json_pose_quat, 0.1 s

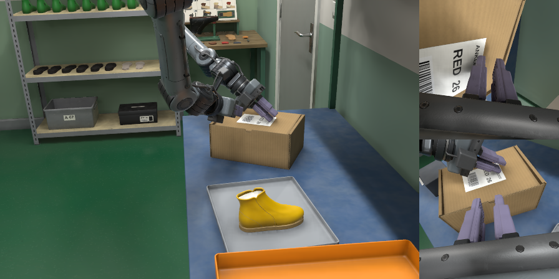R 344 -254 206, 66 61 -44, 68 -74 0, 18. L 495 -154 139, 62 -47 -63, 50 -38 78, 13. Base. Camera 0 -1460 653, 20 90 -39, 97 -23 -4
{"right": {"position": [0.344, -0.254, 0.206], "rotation": [0.192, -0.790, -0.309, -0.494], "gripper": 0.018}, "left": {"position": [0.495, -0.154, 0.139], "rotation": [0.384, 0.808, 0.402, 0.193], "gripper": 0.013}, "base": [0.000, 0.000, 0.000]}

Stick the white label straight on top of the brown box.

{"right": {"position": [0.343, -0.254, 0.206], "gripper": 0.050}, "left": {"position": [0.493, -0.151, 0.144], "rotation": [0.379, 0.811, 0.404, 0.190], "gripper": 0.050}}
